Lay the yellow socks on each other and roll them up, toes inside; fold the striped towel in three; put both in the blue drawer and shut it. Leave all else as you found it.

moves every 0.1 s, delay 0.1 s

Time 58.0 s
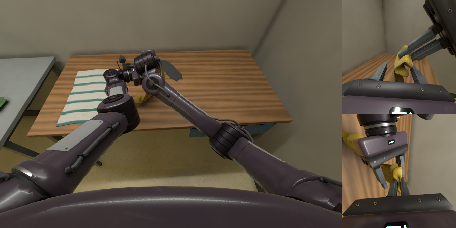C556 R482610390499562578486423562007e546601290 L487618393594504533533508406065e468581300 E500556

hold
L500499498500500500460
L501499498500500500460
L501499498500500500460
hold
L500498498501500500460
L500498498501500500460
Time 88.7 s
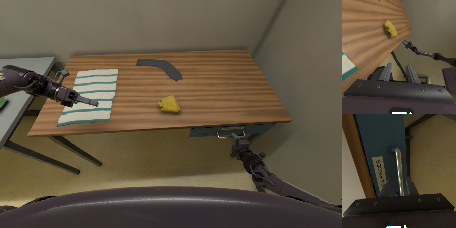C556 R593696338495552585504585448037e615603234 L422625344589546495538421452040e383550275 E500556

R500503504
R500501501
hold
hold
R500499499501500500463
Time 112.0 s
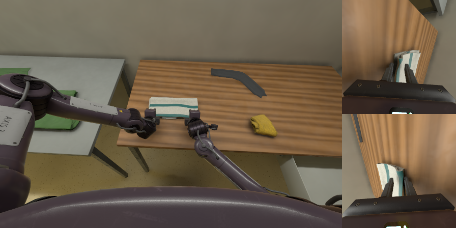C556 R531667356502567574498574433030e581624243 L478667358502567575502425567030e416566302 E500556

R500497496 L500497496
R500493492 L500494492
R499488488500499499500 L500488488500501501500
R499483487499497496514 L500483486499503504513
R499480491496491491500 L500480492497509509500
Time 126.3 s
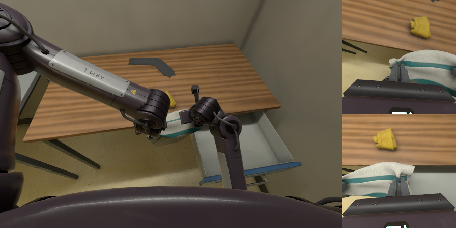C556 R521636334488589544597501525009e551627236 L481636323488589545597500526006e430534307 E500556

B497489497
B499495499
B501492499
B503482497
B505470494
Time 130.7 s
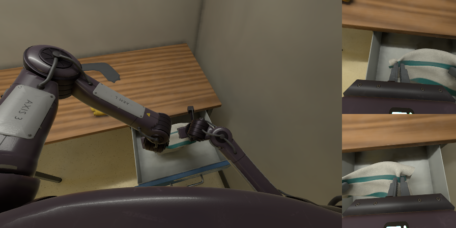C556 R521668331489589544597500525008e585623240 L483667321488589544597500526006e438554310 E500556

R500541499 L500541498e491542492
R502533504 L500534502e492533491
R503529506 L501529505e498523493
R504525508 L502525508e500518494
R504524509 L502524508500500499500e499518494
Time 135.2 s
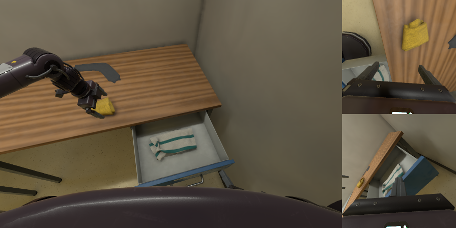C556 R561674282475533591570571494000e614587199 L418638354517597519485484598110e382554274 E500556

R504539494502501503500 L463508527492479492500e515503523
R502540497500500501500 L466509524493481493500
R501533499 L474506518495485495500
R500521499 L483503511496490497500
R501511499 L491501505498494499500
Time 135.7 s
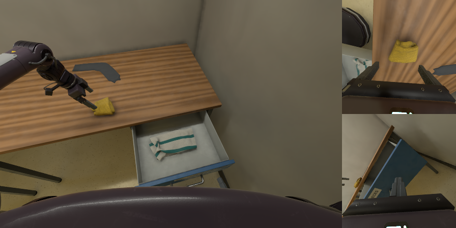C556 R562691280475531592568573494000e604598197 L403642365524596513455499589110e389556283 E500556

L497500501500498500500
L500499499
hold
hold
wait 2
R501500500
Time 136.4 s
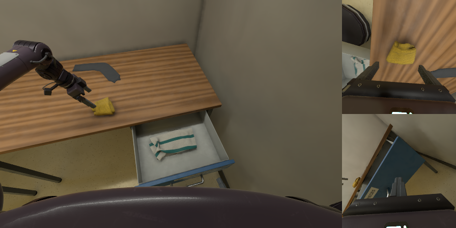C556 R562693280475531592568573494000e603600198 L401642367524596513452500588110e391556285 E500556

hold
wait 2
L501504500
L503510501
L505519503
L506526505
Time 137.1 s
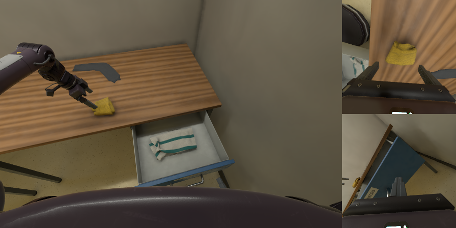C556 R562693280475531592568573494000e603600198 L402646367524596513452500588110e391558286 E500556

L507530506
L507531506
L506528505
L506524504
L505519502
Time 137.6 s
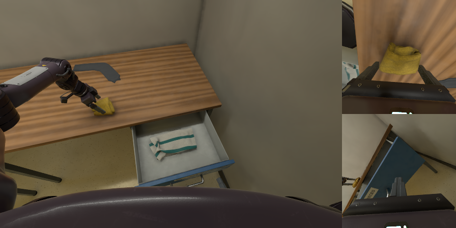C556 R562693280475531592568573494000e603600198 L405663371525596513452500588110e401567293 E500556

L504515501
L503510500
L503506500
hold
hold
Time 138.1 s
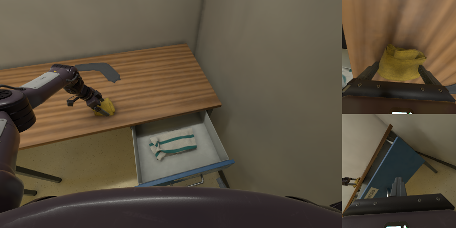C556 R562693280475531592568573494000e603600198 L407669372524596513452500588110e405571295 E500556

L500499499500500500497
hold
L501500498
L501500498500500500496
L501499498500500500497
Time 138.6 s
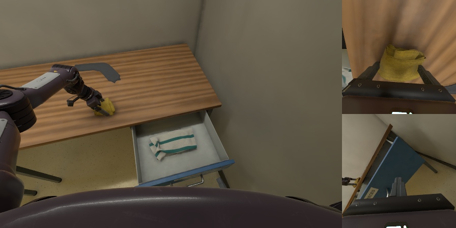C556 R562693280475531592568573494000e603600198 L407669372524596514452500588106e405571295 E500556

hold
L500499499500500500497
hold
L501500498499500500497
hold
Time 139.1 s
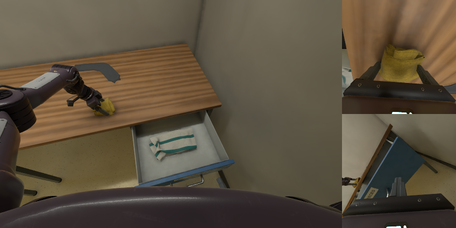C556 R562693280475531592568573494000e603600198 L407669372524596513452500588098e405571296 E500556

L501499498500500500497
hold
L500500498500500499497
hold
L501499499500500500497
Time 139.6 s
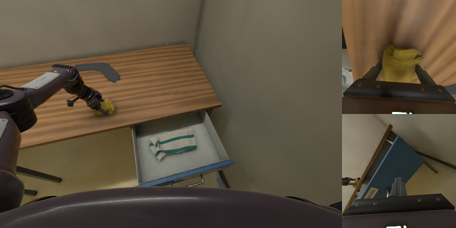C556 R562693280475531592568573494000e603600198 L407669372525596513452500588092e405571296 E500556

hold
L501499498500500500497
hold
L501500498500500500497
hold
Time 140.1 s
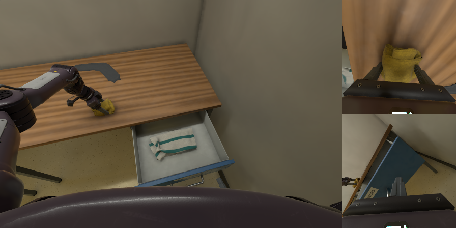C556 R562693280475531592568573494000e603600198 L407669372525596513452500588084e405571295 E500556

L500499499500500500497
hold
L501499499500500500497
hold
L501499498500500500497
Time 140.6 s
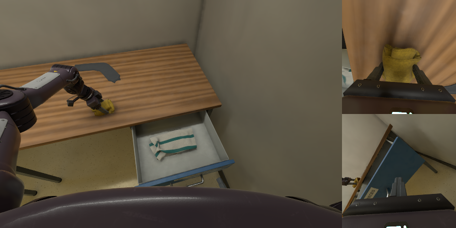C556 R562693280475531592568573494000e603600198 L407669372524596514452500588078e405571295 E500556

hold
L500500498500500500497
hold
L501499499500500500497
L501499499
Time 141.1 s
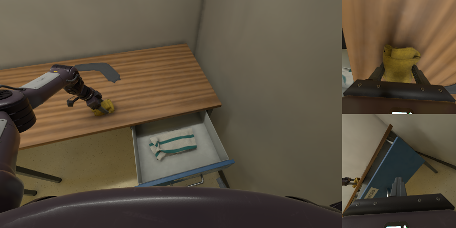C556 R562693280475531592568573494000e603600198 L407669372524596514452500588069e405571295 E500556

L501499498499500500497
hold
L500499499500500500497
L500500499
L500500498500500500497
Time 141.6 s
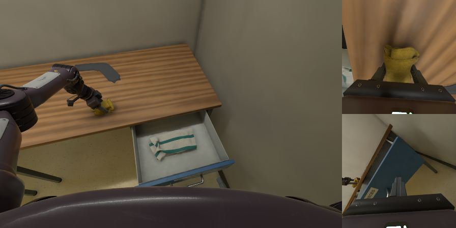C556 R562693280475531592568573494000e603600198 L407669372524596513452500588064e406571296 E500556

hold
L501499498500500500497
hold
L500499499500500500497
hold
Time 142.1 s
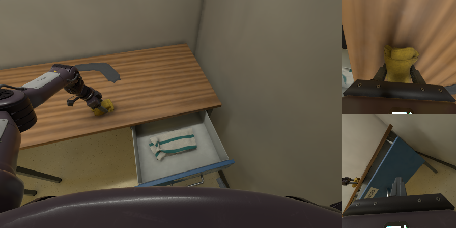C556 R562693280475531592568573494000e603600198 L407669372524596513453500588055e405571296 E500556

L501500498500500500497
hold
L501500498500499500497
hold
L501499499500500500497
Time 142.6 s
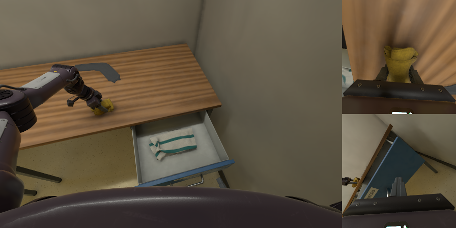C556 R562693280475531592568573494000e603600198 L407669372524596513452500588050e405571295 E500556

hold
L500500499500500500497
L500500498
L501499498500500500497
hold
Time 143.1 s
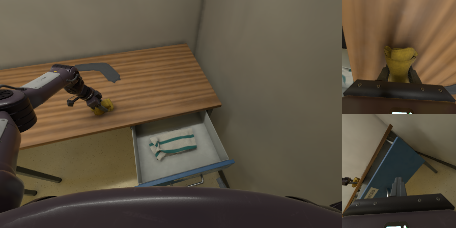C556 R562693280475531592568573494000e603600198 L406669372524596513452500588042e405571295 E500556

L500499499500500500497
L500494499
L501487498500500500497
L501477498
L501469498500500500497
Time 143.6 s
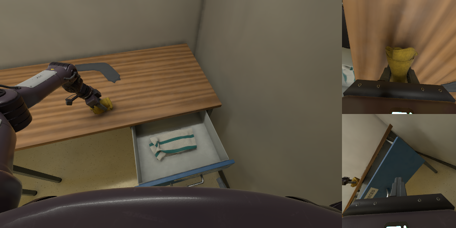C556 R562693280475531592568573494000e603600197 L407664372524596513452500588036e402568294 E500556

L506467496
L514471491500501499497
L525480484500502499500e482489486
L535487479500502499497e483493483
L542492475500503498500e486498484
